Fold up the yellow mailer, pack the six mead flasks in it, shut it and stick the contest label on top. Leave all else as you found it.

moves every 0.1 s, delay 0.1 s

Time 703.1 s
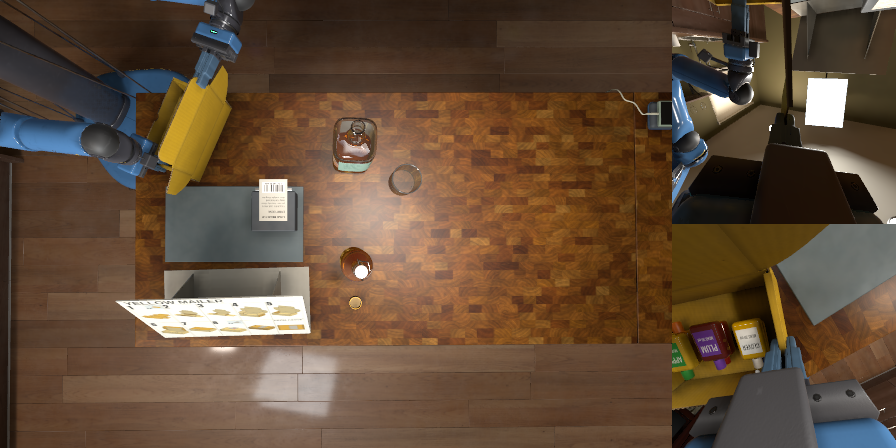C589 R382780294518598492461500408009e294741310 L422729332461500408589472463002e367730402

L492506503485499463500
L493508503484499463500
L494509502484499463500
L495510502484499464500
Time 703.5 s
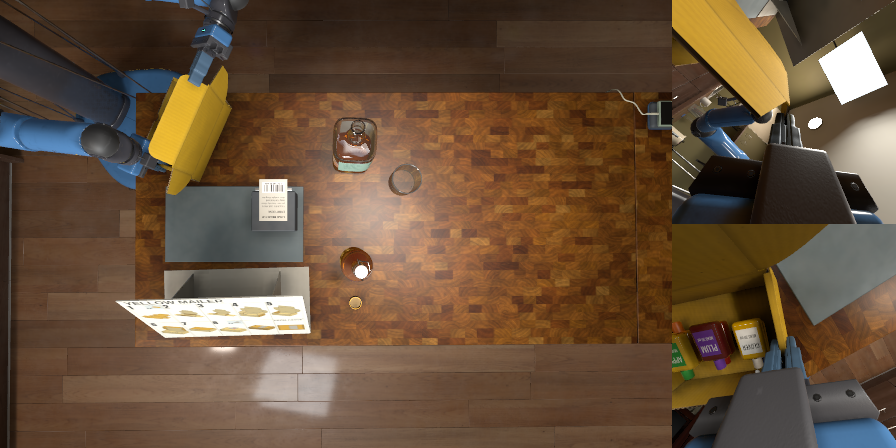C589 R382780294518598492461500408009e294741310 L418732334461500408564428473002e363733403

L497510501485499464500
L498511500485499464500
L500511500484499464500
L501511499484499464500
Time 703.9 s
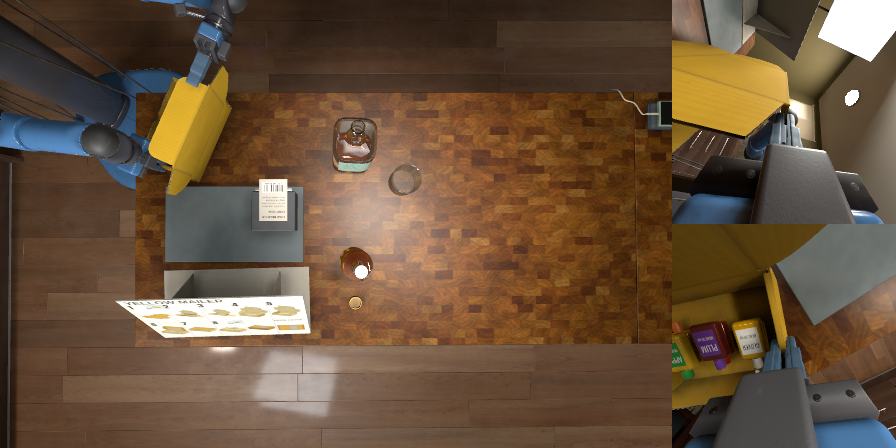C589 R382780294518598492461500408009e294741310 L416737335461500408508400496002e361734403

L502511499484499464500
L503510498485499467500
L502505498491499480500
L501501499497499493500
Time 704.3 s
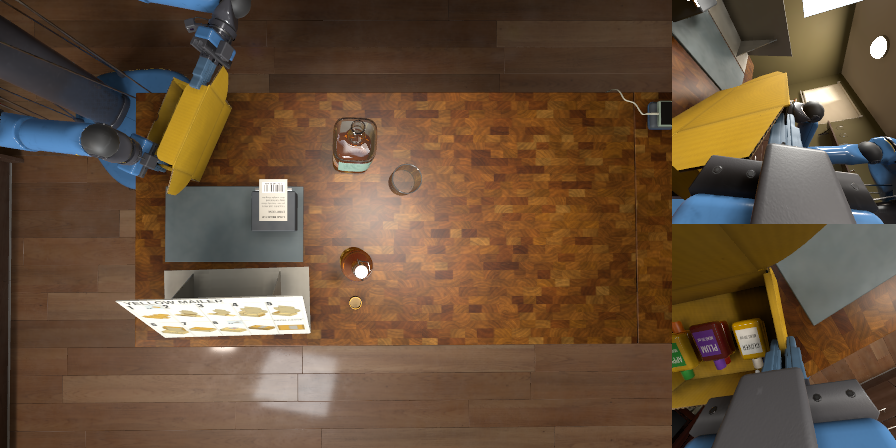C589 R382780294518598492461500408009e294741310 L417742334461500408460410517002e362733403

hold
hold
L498494500507499518500
L497488501515499537500
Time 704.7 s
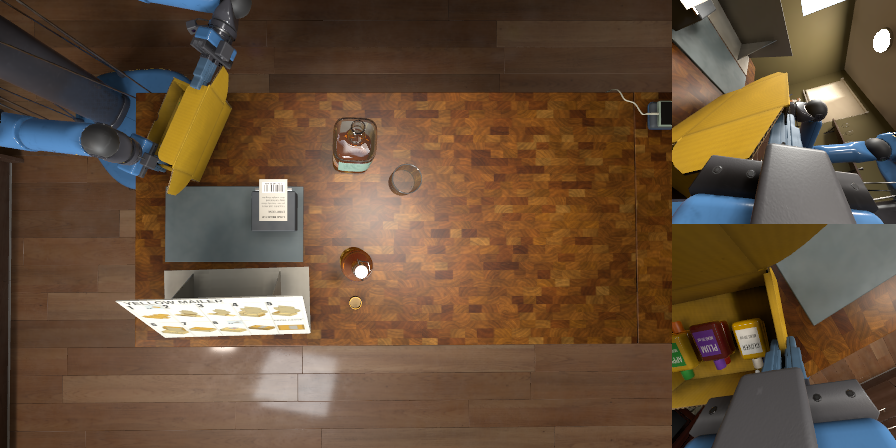C589 R382780294518598492461500408009e294741310 L417741334461501408461409516002e362733403

L498486501517499542500
R500500500500500500521 L500486500517499542523
L503487499517499541500
R500498500 L506489501515499537500
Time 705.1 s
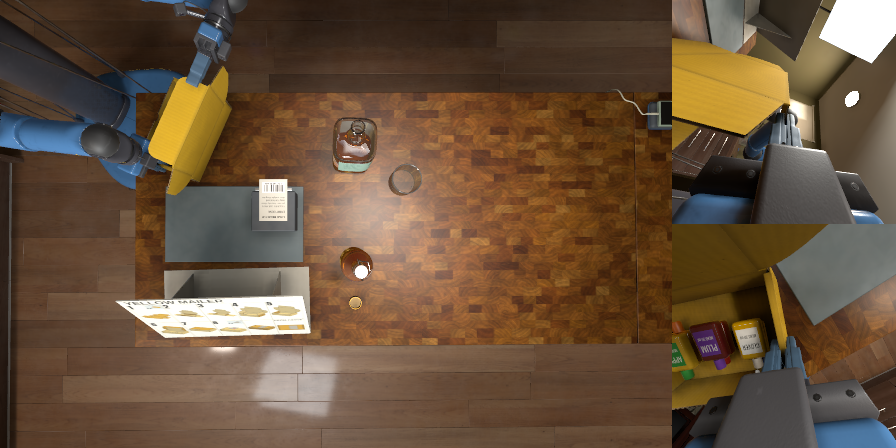C589 R382780294518598492461500408009e294741310 L416736335461501408517402492002e361734403

R500492500 L511492516511499526500
R500483500500500500475 L516496531506499513491
R501472499502502500500 L515500530500501492500
R501466496505505500500 L512502521496504474500
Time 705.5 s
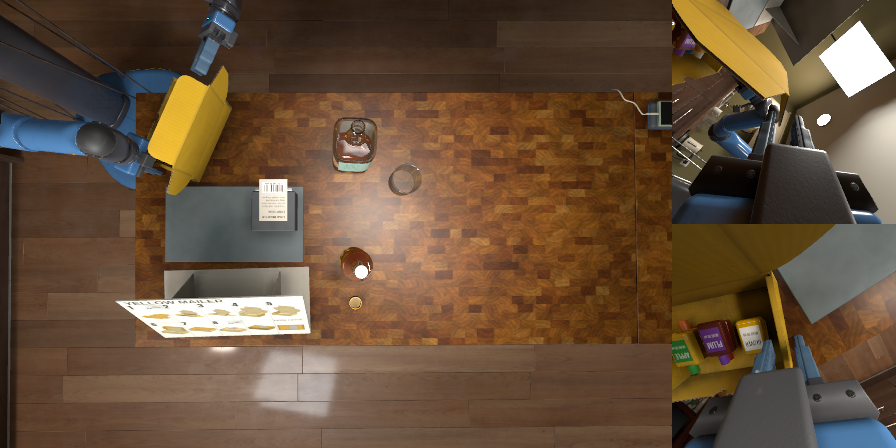C589 R382775294518598493460501408030e295741310 L422733343462502408552418477025e364732405

R502474490509508499500 L508503512496504467500
R504485485513512498500 L505503506496502466500
R505489483514514497500 L504503504496502466500
R504489482516515497500 L505504505496503465500
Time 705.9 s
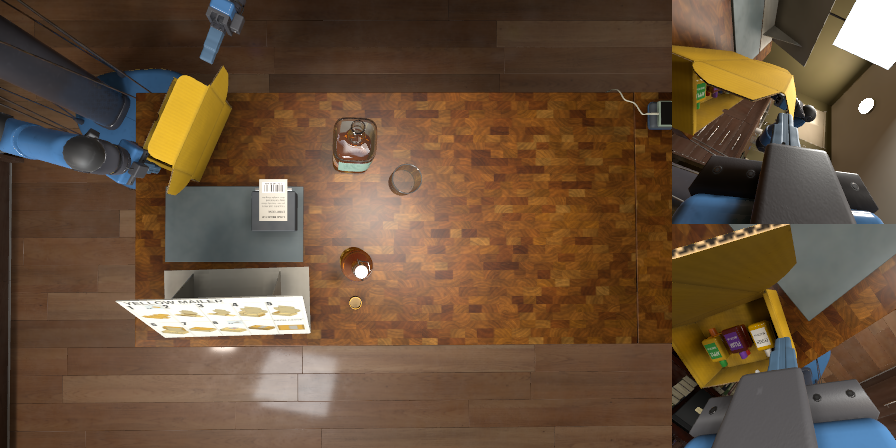C589 R384765289520598505447516417000e300739306 L425734348461516409505402481000e368730407

R507487476524522497500 L507505507494505458500
R510486469532528499500 L509507509494508453500
R510487472531526502500 L508509508495509458500
R508491479527520504500 L507510506497510465500
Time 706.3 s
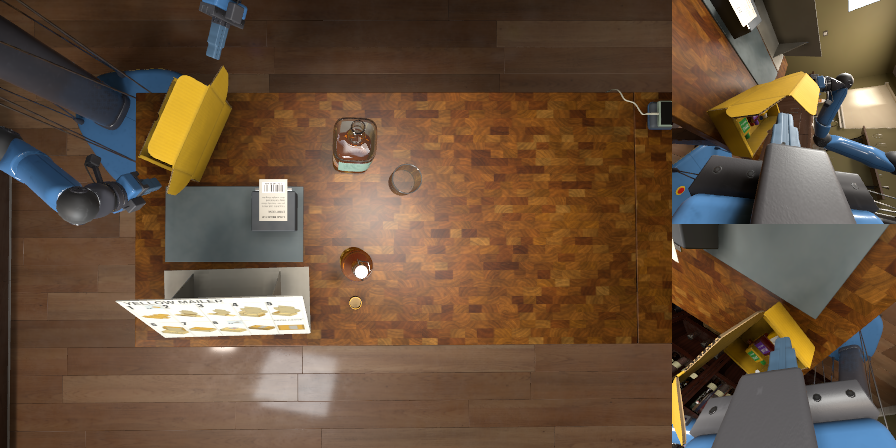C589 R387759278529589534423543453000e305736296 L429737352469532411443419491000e368730408

R507492482525517505500 L506510506498510468500
R507492483524517504500 L506509507497510469500
R509492484523518503500 L505511507497512470500
R510492485521518502500 L505512507497514470500
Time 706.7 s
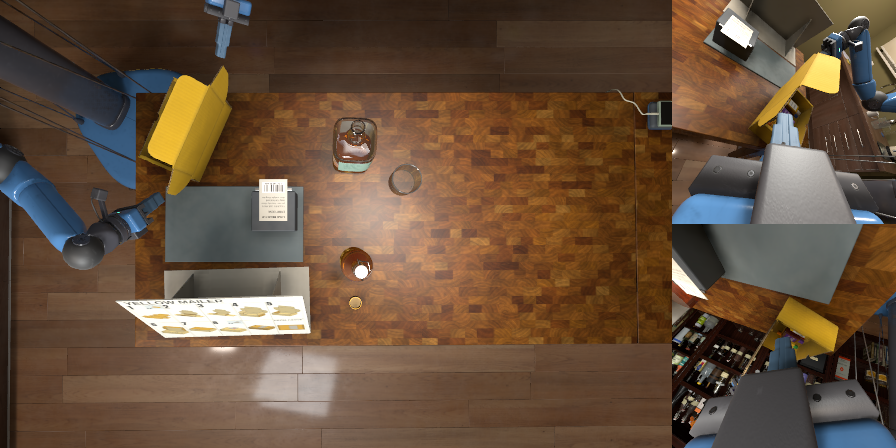C589 R391756269536573558412548494000e309732286 L432742355473543414410456505000e368730408

R511493485520518501500 L505512506497515470500
R511494486519517501500 L506513506497515469500
R510496493513512501500 L508515505496513463500
R509497502507506500500 L509516505494510460500
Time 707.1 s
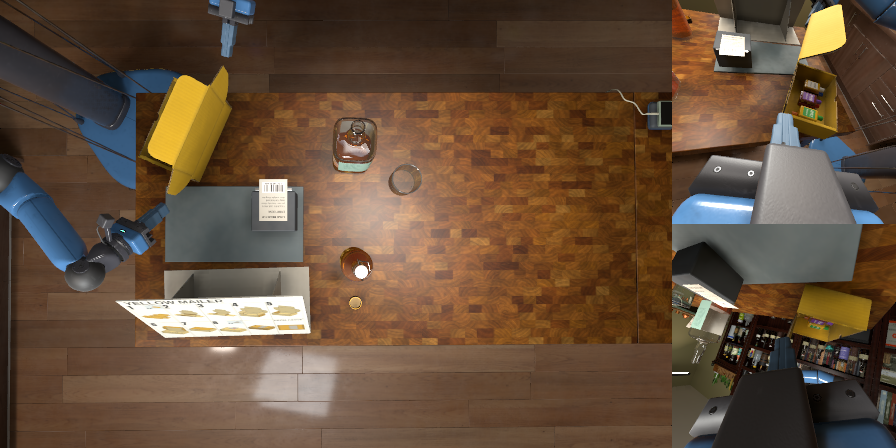C589 R395753264549557566414542528000e309730280 L434747357476551417403496526000e369729409

R507498509 L505512503495507471500
R505499513 L501506499497504484500
R503500509 L497502492
L494500486
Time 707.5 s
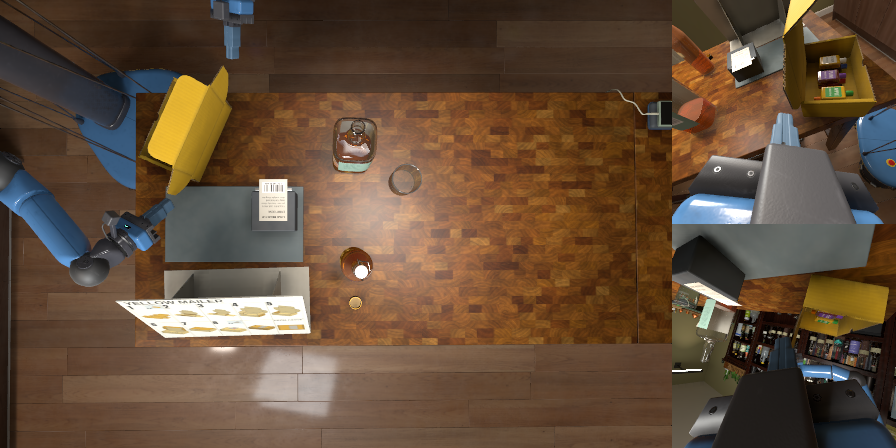C589 R399752267553553566415540535000e309730281 L436752358490553416415539536000e364732409

L496500489
R499500499 L498500496500500500500
hold
hold
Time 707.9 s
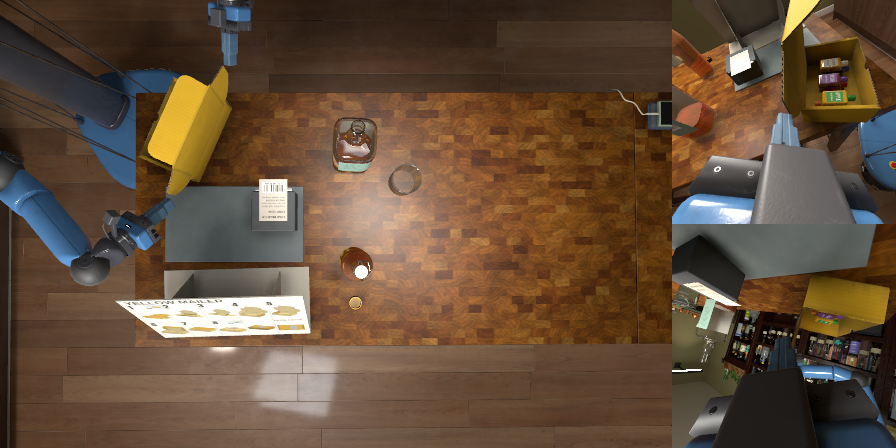C589 R399752267553553566415540535000e309730282 L435752354490554416415540536000e362733408

hold
hold
hold
R500500500
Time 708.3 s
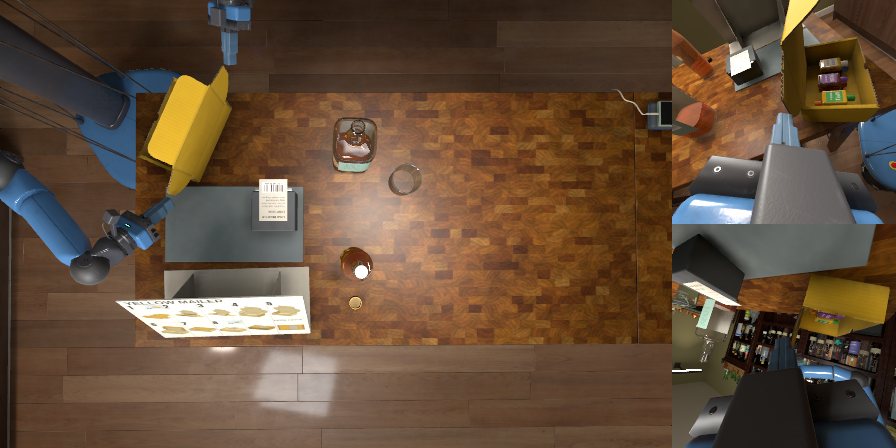C589 R399752267553553566415540535000e309730282 L435752354490553416415540535000e362733408

hold
hold
hold
R500499506500501500500 L499499497
R501499510500502501500 L497499493500500499500
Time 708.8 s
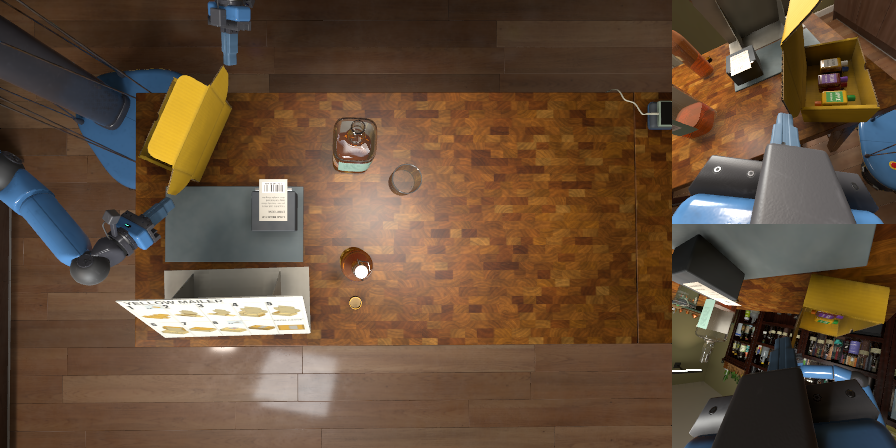C589 R399752267553553566415540535000e309730282 L435752354490553416415540536000e362733408

R499499509500501500500 L494499494
R495500507500500499500 L492499498499500499500
R490500509499500497500 L487499501498500497500
R487500512498500495500 L482500502497500495500
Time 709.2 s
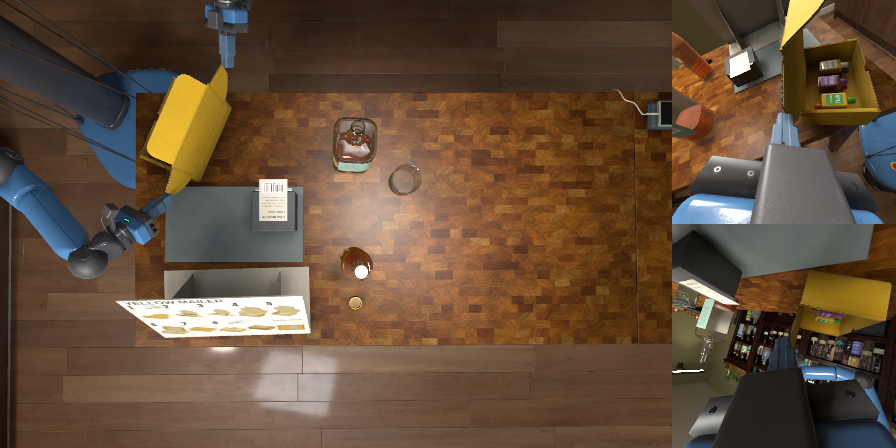C589 R398752270554553565416540536000e307732284 L433752353491553416416541535000e360734408

R485500515498499495500 L479500501498501496500
R485501518499499497500 L476500499498501497500
R486501521500499498500 L474501495
R488502524 L474502492499500499500
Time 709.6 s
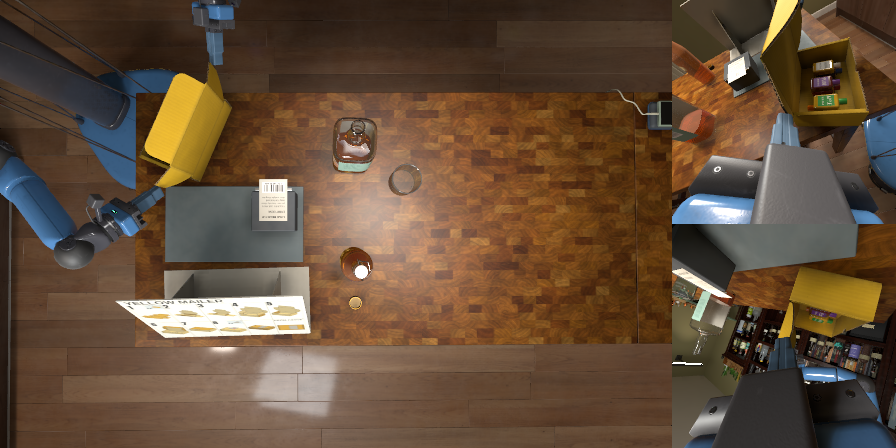C589 R391752275557552564419546535000e299737290 L425752354494552415419547534000e350738409

R493501529500500500500 L474501486500500500500
R498501527501500502500 L479500483501500502500
R503500500502500504500 L501499498501501504500
R506498471502500505540 L525498516502501505540
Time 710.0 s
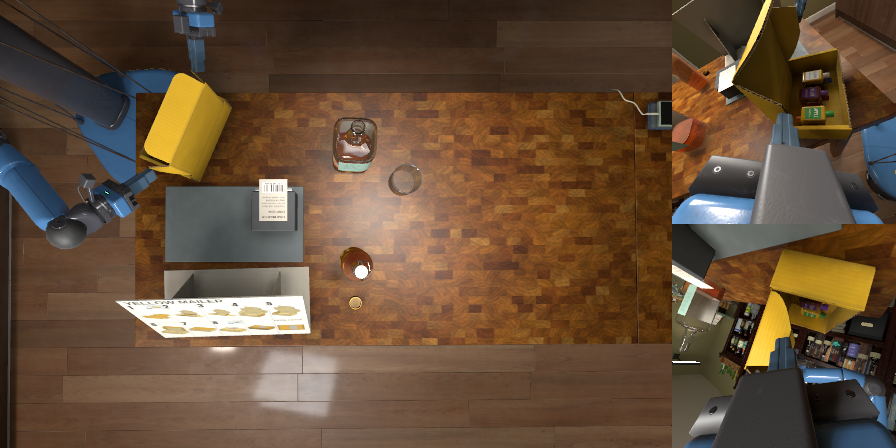C589 R387752287557552564418546535000e294740298 L414752349494552415418547534000e341741408

R510495465502499504540 L534495515502500504540
R514492473501499502540 L532492505501500503540
R518488480500500501540 L528489499500500501540
R520486485500500501540 L524486496500500500540
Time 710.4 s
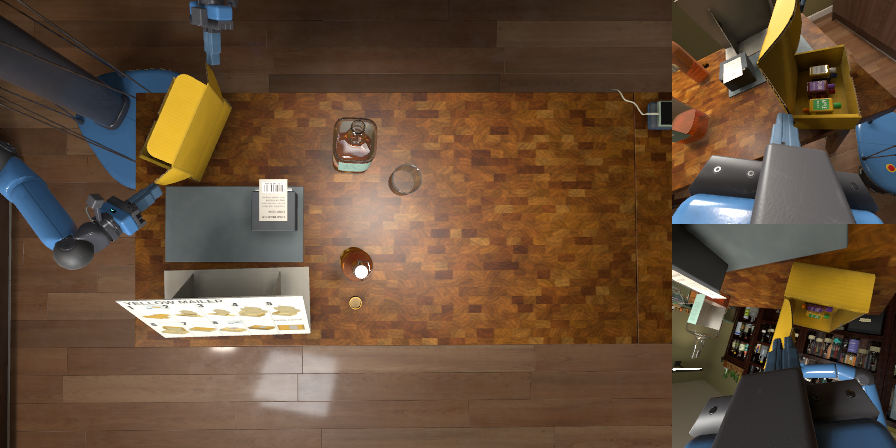C589 R392750274553553566416540536011e302735288 L426750353490553416416541535005e354737408

R517487490500500500531 L517487496501500500537
R513491494 L512491497
R507495497 L506495498
L502498499
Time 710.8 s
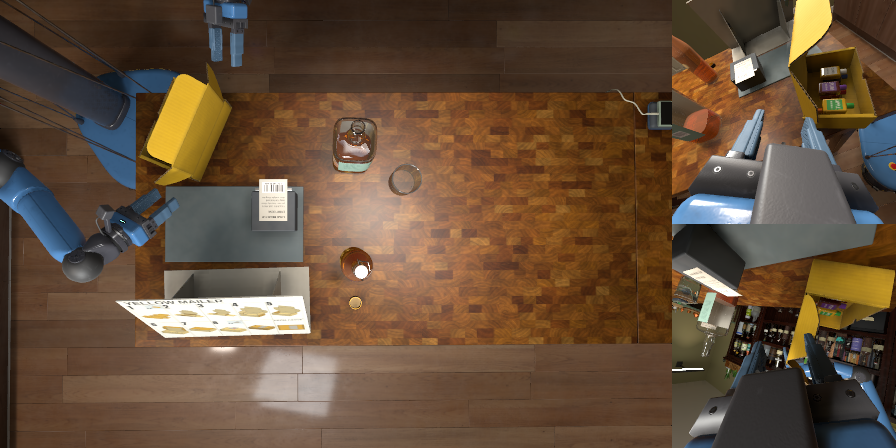C589 R400745269553553566416540536056e310730282 L435745352490553416416540536056e363732407

hold
hold
hold
hold
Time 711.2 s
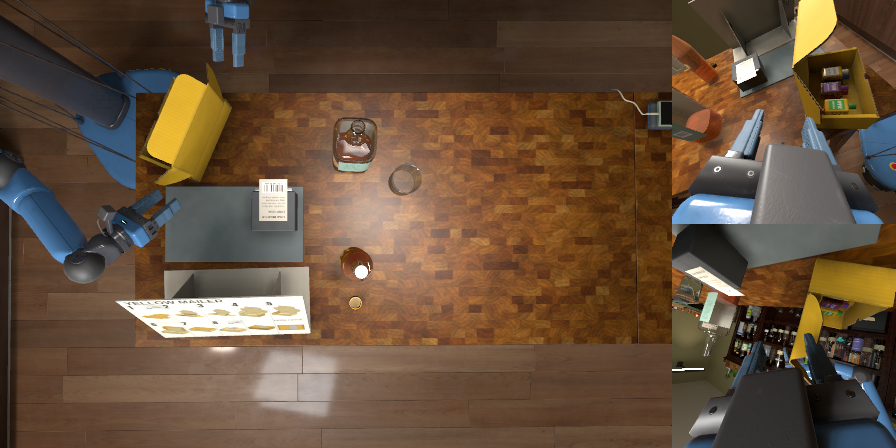C589 R400745269553553566416540536056e310730282 L435745352490554416416540536056e364732407

R505500512499500499500 L493500491499499499500
R508500524498499497500 L486500482498499497500
R501500527498499495500 L479500484498499496500
R492499526498500495500 L475499489497499495500
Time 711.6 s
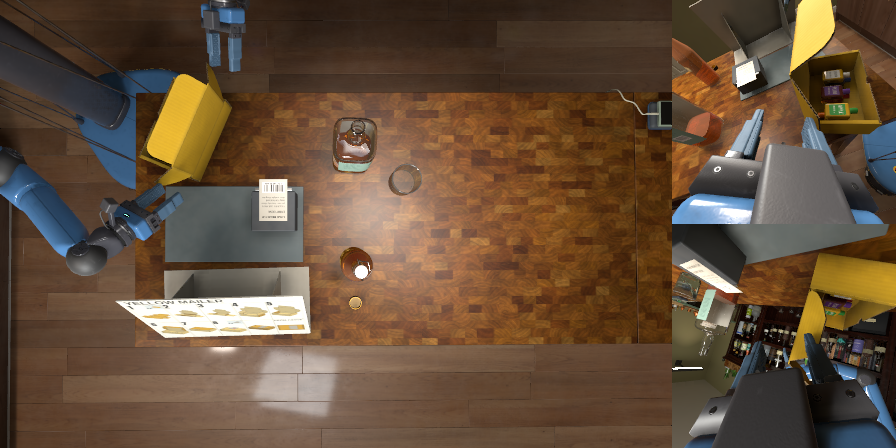C589 R402745274554553566416542535056e310731285 L433745347492553415416543535056e360734406

R490499528498500495500 L472500488497500495500
R491500529498500494500 L473501486497500495500
R491502526498500494500 L475503489497500494500
R490505521497500493500 L476505494497500493500
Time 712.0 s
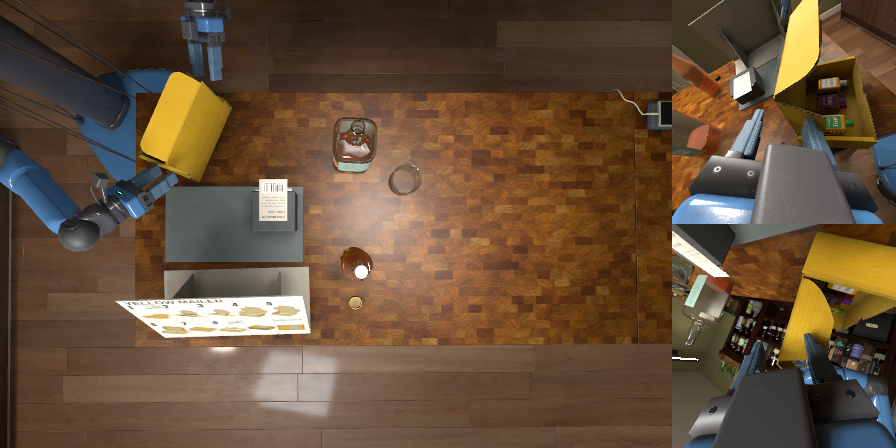C589 R399745286558551564420550533056e302737294 L421745342497550413420550532056e348739406

R484510515497500491500 L478510502496501492500
R479515511497500490500 L479515508495501491500
R479519508496500491500 L480519509496500491500
R482522507496500491500 L483522507496500491500
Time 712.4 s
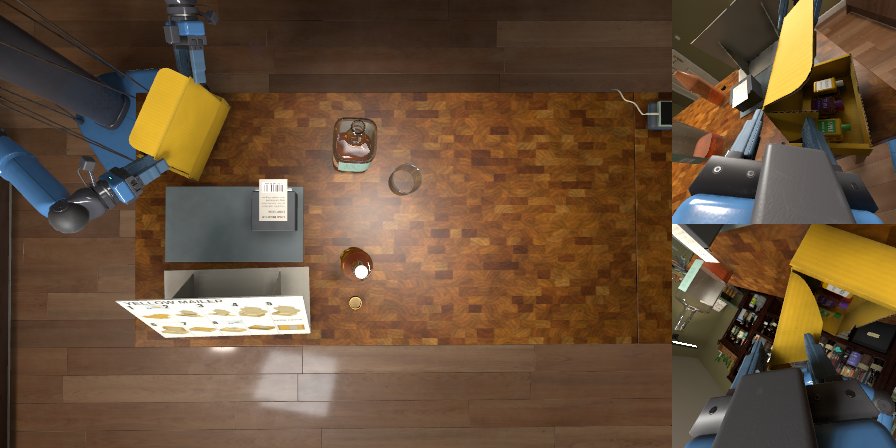C589 R392749293564546561427562530056e290741302 L412749342502545411427562530056e334742408

R486523506497500491500 L486524505496500492500
R490524504497500492500 L489525504497499492500
R493523503497500494500 L493523503497499493500
R495520502498500495500 L495520502498500494500
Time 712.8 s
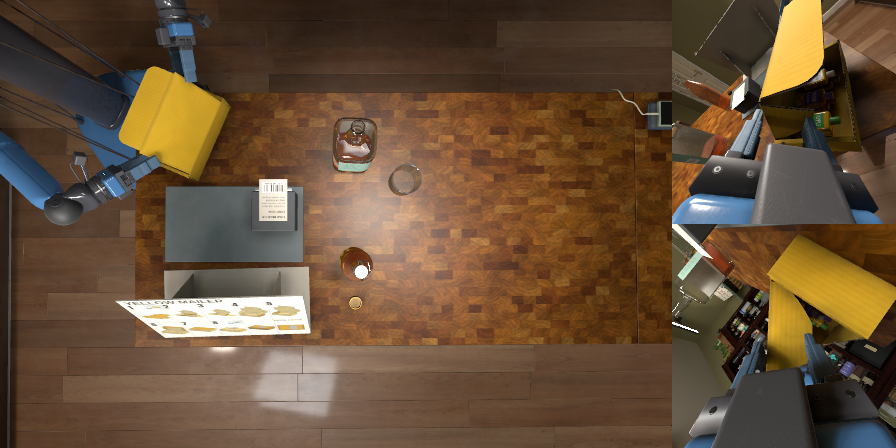C589 R385758296570541559436572527056e280743309 L405758345507540409435571526056e321743410

R498511501499500497500 L498511501
L500504500
hold
hold
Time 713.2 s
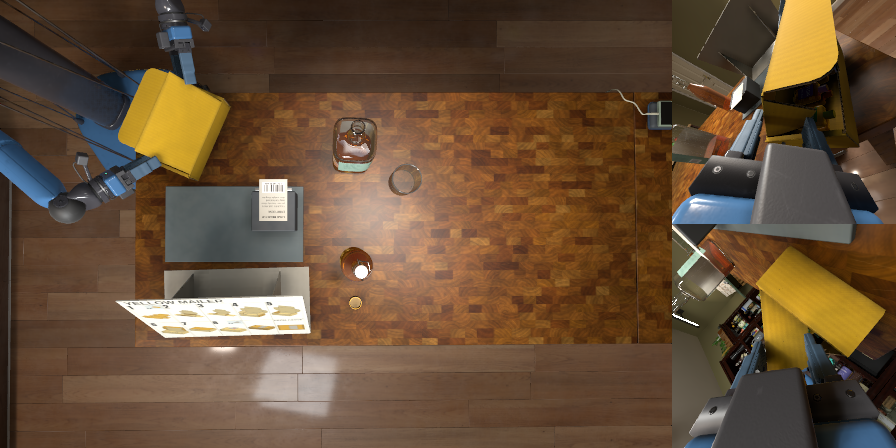C589 R383764296572538558440576525056e277743311 L403764346510537408440577524056e318743411

L507500514
L511498527500499500514
L506488521503497500500
L498475507507495500500
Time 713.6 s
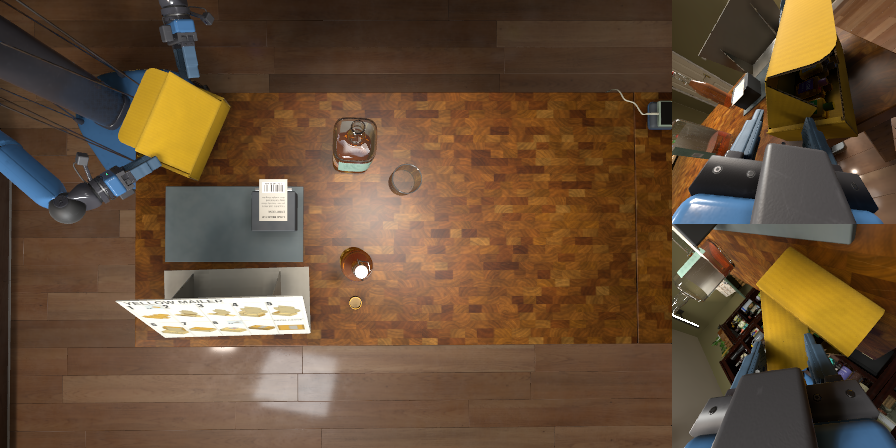C589 R383764296572538558440576525056e277743311 L406764351511537408440576524056e320743410

L489460500513491501500
L484450499517487501500
L481451499520485500500
L478458498522483501500
